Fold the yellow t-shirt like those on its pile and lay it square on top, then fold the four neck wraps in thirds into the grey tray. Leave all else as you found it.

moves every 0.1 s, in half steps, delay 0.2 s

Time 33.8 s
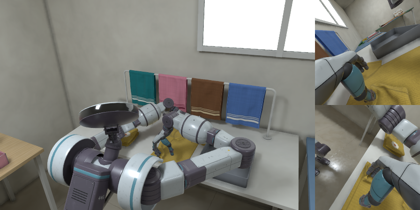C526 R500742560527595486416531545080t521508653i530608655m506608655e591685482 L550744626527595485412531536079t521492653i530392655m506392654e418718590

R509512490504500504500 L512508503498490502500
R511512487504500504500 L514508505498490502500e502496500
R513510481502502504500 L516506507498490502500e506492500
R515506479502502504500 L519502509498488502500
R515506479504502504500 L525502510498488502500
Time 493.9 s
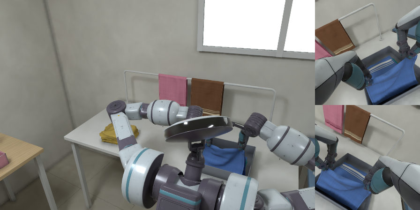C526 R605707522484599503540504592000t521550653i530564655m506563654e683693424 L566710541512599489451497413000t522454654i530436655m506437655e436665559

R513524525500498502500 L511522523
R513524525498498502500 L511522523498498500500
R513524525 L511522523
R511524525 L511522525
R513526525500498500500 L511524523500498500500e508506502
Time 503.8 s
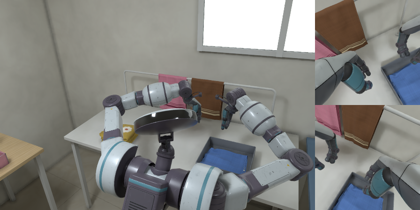C526 R594705575472595484541527587018t521539653i530577654m505578655e646691464 L556705595503595468452473416018t521461653i530423654m506423654e427664579

hold
hold
hold
hold
R502492504t500497500i500502500m500502500 L500492504t500503500i500498500m500498500
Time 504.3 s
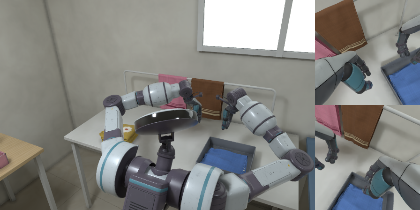C526 R595705574472595484541527587018t521539653i530577654m505578655e647691464 L556705594503595468452473416018t521461653i530423654m506423654e427664579

R501482510502500500500t500494500i500506500m500506500 L501484510502500498500t500506500i500494500m500494500
R501474516504502498500t500491500i500509500m500509500 L501474518504500496500t500509500i500491500m500491500
R503468522506502498500t500491500i500508500m500508500 L501466522504498496500t500508500i500491500m500491500
R504458528508502496500i500505500 L500458530506498496500i500495500
R506450534508502496500 L502452536506498496500m500498500
R506446540508502496500 L504446540506498494500e506474496
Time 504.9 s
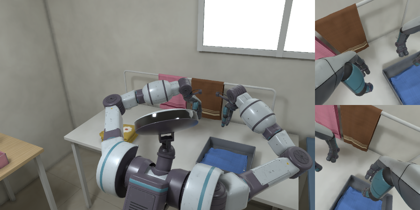C526 R595701577472595486542525587032t521532653i530585654m505585655e645689467 L557701597505595470452475416033t521468653i530415654m506415654e427663579

R507444545510502497500 L503442546508498494500
R505442546510504497500 L503442548510498495500
R505444548510504497500e482466529 L503446548508498492500
R505448550510502497500 L503448550508498492500
R505450550510502497500 L501450554508498494500
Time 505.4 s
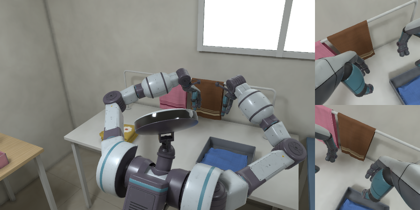C526 R597687588475597494544517588040t521528653i530588654m505588655e641682475 L557687608509597476453483413039t521472653i530412654m506412654e429657578

R503448554510502495500 L503448556508498494500e512480497
R503446556510502495500 L501446558508498494500e516476497
R499446558508500496500 L501444558508500496500e516478495
R498446560508500496500 L498446560508500496500
R500450562508500494500 L498448562510500497500
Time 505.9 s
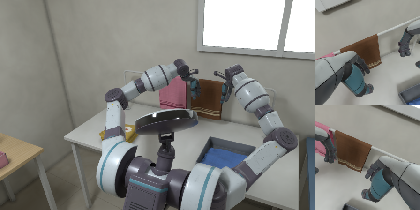C526 R598671604478598503547508588040t521527653i530588654m505588655e634673485 L558671625515597483454492412039t521472653i530412654m506412654e432653577

R500454564508500494500 L500452564510500495500
R502460566508500494500 L502460564508500494500
R504466566510502495500e458468536 L504468566508498496500
R506478566510502495500e460472532 L508476567508498496500
R510488565508500494500 L510486565508500496500
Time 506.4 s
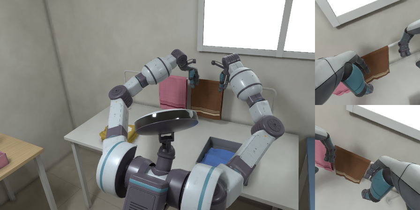C526 R599658621481598509546501589040t521527653i530588654m505588655e622663496 L558658642519598490453500412039t521472653i530412654m506412654e440649577

R514494567508500496500 L514494567508500496500
R516500569508500496500 L516502569508500496500
R518504567508500496500 L518504567508500496500
R516504561508502496500 L518504561508498496500
R515500553506502496500 L517500553506498496500
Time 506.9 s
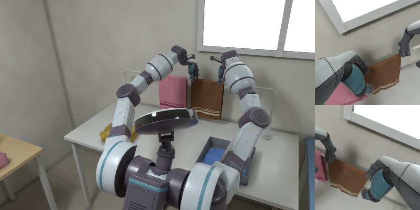C526 R602654640484598515546494589040t521527653i530588654m505588655e609656506 L561654661521598496453506412039t521472653i530412654m506412654e452647576

R513498543506500496500 L515500543506500498500
R512498533506500496500 L512500533506500498500
R511502525 L511500523
R505502514 L505500512
hold
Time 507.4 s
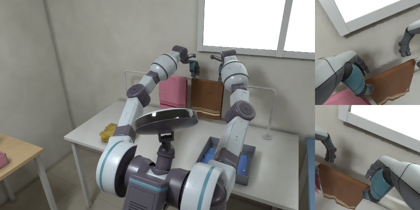C526 R605655653486597519546489588040t521527653i530588654m505588655e594651514 L565654674523597500453511412039t521472653i530412654m506412654e467647575

hold
hold
R500506500 L502508500
R500516502498500500500 L500516502498500500500
R500524502496500502500 L500524502496500502500e498500498
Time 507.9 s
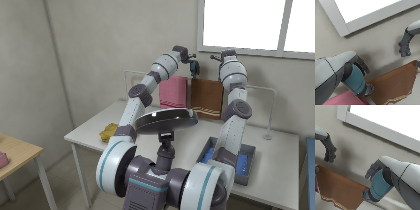C526 R606655655487597520546488588040t521527653i530588654m505588655e592650515 L566654676524597501454512412039t521472653i530412654m506412654e469647574

R498528504 L498528502496500502500e498504502
R498528502496500502500 L496528502496500502500
R498524502496500502500 L498524504496500502500
R496524500496500502500 L498522502
R498520500 L498520502498500502500
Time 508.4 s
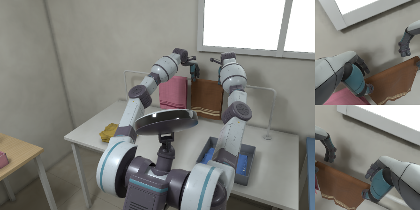C526 R606661655486597518546491588040t521527653i530588654m505588655e592653516 L566660676523597498453509412039t521472653i530412654m506412654e468649575

L498512502
R500504500
R500500500
hold
L500500500
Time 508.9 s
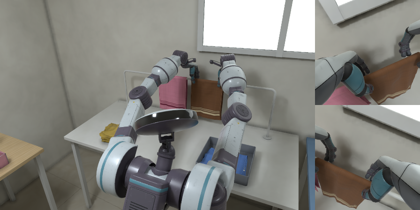C526 R605665655485598516546493588040t521527653i530588654m505588655e592655516 L565664677522598496453507412039t521472653i530412654m506412654e468651575

Rt500503500i500499500m500498500 Lt500497500i500501500m500502500
Rt500506500i500496500m500494500 Lt500494500i500504500m500505500
hold
Rt500505500i500496500m500494500 Lt500495500i500504500m500505500
Rt500504500i500496500m500494500 Lt500496500i500504500m500505500
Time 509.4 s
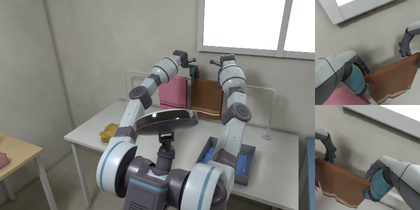C526 R605665655485598516546493588036t521530653i530587654m505585655e592655516 L565664676522598496453507412035t521469653i530413654m506414654e468651575

Rt500504500i500496500m500494500 Lt500496500i500504500m500505500
Rt500504500i500496500m500494500 Lt500496500i500504500m500505500
Rt500504500i500496500m500494500 Lt500495500i500504500m500505500
Rt500504500i500496500m500494500 Lt500495500i500504500m500505500
Rt500505500i500496500m500494499 Lt500495500i500504500m500505500
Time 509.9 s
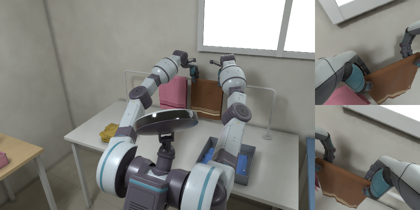C526 R605665655485598516546493588020t521537653i530580654m505576655e592655516 L565664676522598496453507412021t521462653i530420654m506422654e468651575

Rt500505500i500496500m500493499 Lt500495500i500504500m500505500
Rt500505500i500495500m501492499 Lt500494500i500505500m500505500
Rt500506500i500494500m501497499 Lt500498499i500506500m500506499
Rt500502499i500493499 Li500504500m500507499
Rt500507498i500495498m500493497 Lt500493498i500504498m500503498
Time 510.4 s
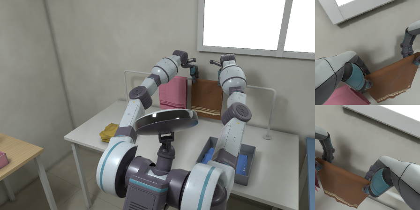C526 R605665655485598516546493588012t521541654i530576655m505572657e592655516 L565664677522598496453507412012t521458654i530424655m506427656e468651575

Rt501511497i499493497m500491497 Lt501488498i500506498m500504498
Rt501515496i499491497m500490497 Lt501485496i499508497m500504497
Rt501515496 Lt501484496m500505498
hold
Li500509497
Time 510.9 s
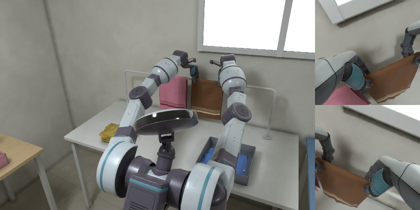C526 R605665655485598516546493588010t521542654i530575655m505570656e592655516 L565664677522598496453507412010t521458654i530425655m506429655e468651575

hold
hold
hold
hold
hold
